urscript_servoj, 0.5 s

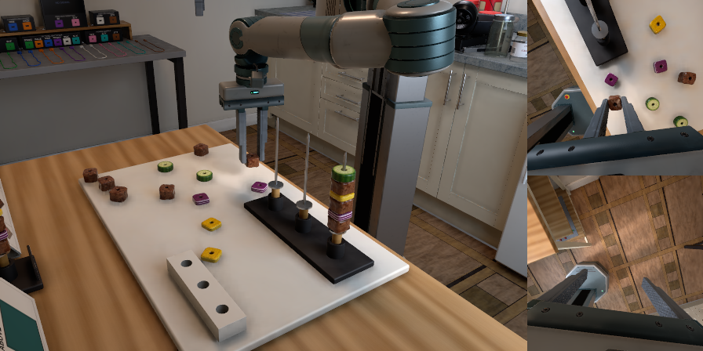R joints -19 128 24 123 -58 72 -130, 450 -369 294, 0 0 -100, -14 -99 0, 128. L joints 85 75 -95 133 -97 84 -26, 416 374 77, 0 0 -100, 100 9 0, 30. Torso joints 724. Base. Camera 591 1272 496, -20 -87 -46, -98 21 1
servoj([-0.3262, 2.2388, 0.4222, 2.1442, -1.0166, 1.2567, -2.2695]) # right
rq_move(0) # right
servoj([1.4914, 1.3055, -1.6549, 2.3277, -1.6952, 1.4665, -0.4543]) # left
rq_move(196) # left
set_torso([0.724])
set_base([0.000, 0.000, 0.0000])

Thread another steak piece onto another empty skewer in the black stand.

servoj([-0.3271, 2.2392, 0.4225, 2.1435, -1.0165, 1.2564, -2.2699]) # right
servoj([1.6961, 1.4330, -1.4551, 2.2727, -1.3994, 1.7430, -0.5145]) # left
rq_move(199) # left
set_base([0.000, 0.000, -0.0004])
